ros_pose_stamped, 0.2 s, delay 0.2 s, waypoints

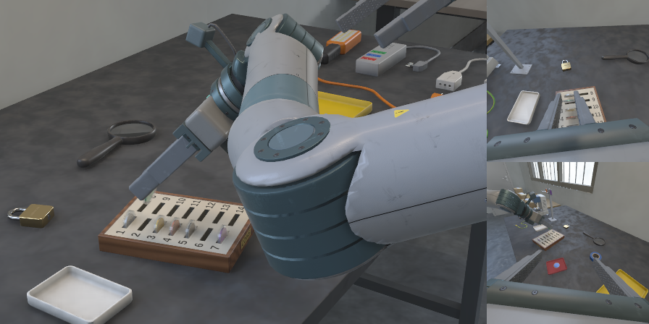R 609 -292 212, 61 61 -50, 66 -75 -11, 128. L 783 69 90, 69 8 -72, 11 -99 0, 31. Camera 295 841 552, 38 -82 -43, -91 -41 -1
right_pose: {position: {x: 0.6094, y: -0.2917, z: 0.2123}, orientation: {x: -0.820, y: -0.280, z: -0.447, w: 0.221}}
right_gripper: {position: 0.1280}
left_pose: {position: {x: 0.7834, y: 0.0690, z: 0.0899}, orientation: {x: -0.927, y: -0.052, z: -0.372, w: 0.022}}
left_gripper: {position: 0.0306}

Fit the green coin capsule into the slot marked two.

right_pose: {position: {x: 0.6093, y: -0.2909, z: 0.2126}, orientation: {x: -0.820, y: -0.280, z: -0.448, w: 0.221}}
left_pose: {position: {x: 0.7945, y: 0.0693, z: 0.0742}, orientation: {x: -0.922, y: -0.052, z: -0.382, w: 0.021}}
left_gripper: {position: 0.0177}
